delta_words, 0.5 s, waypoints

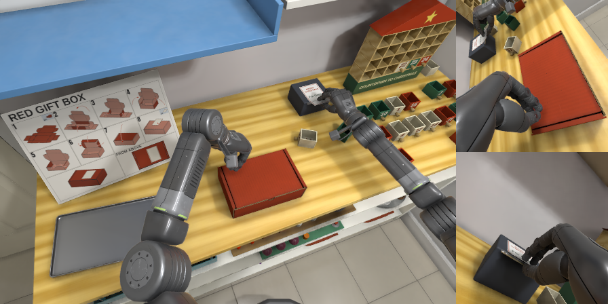R 360 709 713, -25 68 69, -22 -74 64, 1, tips 15 38 125, 24 54 126, 6 55 126, -10 40 66, -21 39 60. L 28 663 403, -11 99 -10, -85 -15 -50, 0, tips 15 -41 124, 24 -50 125, 6 -50 125, -10 -41 61, -22 -40 55. Base. Camera 795, 1 83 56, 100 -2 0

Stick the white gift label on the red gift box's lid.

R away 1 tipaway 0 close 1t501512496i498493497m500495497r500500497l501500497 L right 0t500497499i499501499m500501499r500500500l500501500 B500500500
